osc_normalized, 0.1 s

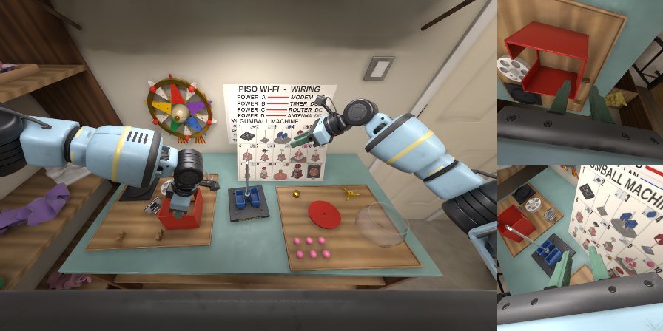R 612 -172 273, 35 63 -70, 87 -49 0, 29. L 411 226 144, -2 37 -93, -100 -4 0, 32. Base. Head 0 44. Camera 119 0 629, 72 0 -70, 0 -100 0

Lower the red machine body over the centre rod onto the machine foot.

[0.000, 0.000, 0.000, 0.000, 0.000, 0.000, 0.47, 0.000, 0.009, -0.028, 0.000, 0.000, 0.000, 0.43, 0.000, 0.000, 0.000, 0.000, 0.000]
